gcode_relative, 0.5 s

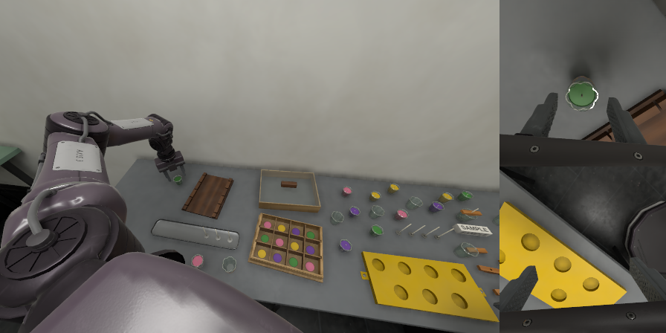R 439 -423 1016, 0 0 -100, -93 36 0, 110. L 405 635 917, 0 0 -100, 89 -46 0, 58. Base. Head 32 46. Camera 123 44 1566, 58 37 -73, 54 -84 0

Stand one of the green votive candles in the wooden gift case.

T2 G91 G1 X0.1 Y3.0 Z-19.8 A0.3 B-0.4 C0.0 S58.4
